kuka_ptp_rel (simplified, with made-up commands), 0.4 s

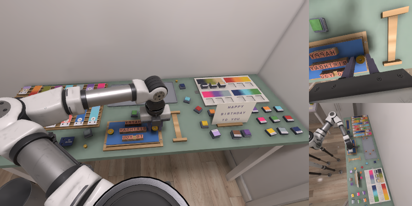R joints -51 98 93 134 86 83 104, 575 -93 39, 0 0 -100, -10 -100 0, 33. Torso joints 580. Base. Head -13 48. Camera 247 -17 570, 65 -15 -74, -22 -98 0

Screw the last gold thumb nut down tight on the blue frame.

PTP_REL {A1 0.08, A2 1.84, A3 0.83, A4 0.02, A5 -0.76, A6 -1.86, A7 -49.54}
